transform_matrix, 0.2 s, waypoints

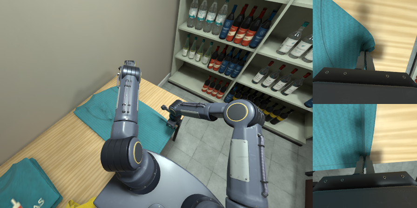R 402 165 815, 0 0 -100, 100 -2 0, 5. L 523 638 818, 0 17 -99, 100 -2 0, 3. Base. Head 34 54. Camera 34 44 1596, 48 33 -82, 57 -82 0
right matrix: 0.017 1.000 0.001 0.402 1.000 -0.017 0.003 0.165 0.003 0.001 -1.000 0.815; gripper: 0.005
left matrix: 0.016 1.000 0.003 0.523 0.985 -0.017 0.170 0.638 0.170 0.000 -0.985 0.818; gripper: 0.003
base: 0.000 0.000 0.000
head: 0.601 0.951

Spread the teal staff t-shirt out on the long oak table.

right matrix: 0.018 1.000 0.003 0.399 1.000 -0.018 0.003 0.164 0.003 0.003 -1.000 0.824; gripper: 0.007
left matrix: 0.019 1.000 0.005 0.519 0.986 -0.020 0.165 0.638 0.165 0.002 -0.986 0.842; gripper: 0.000
head: 0.599 0.951
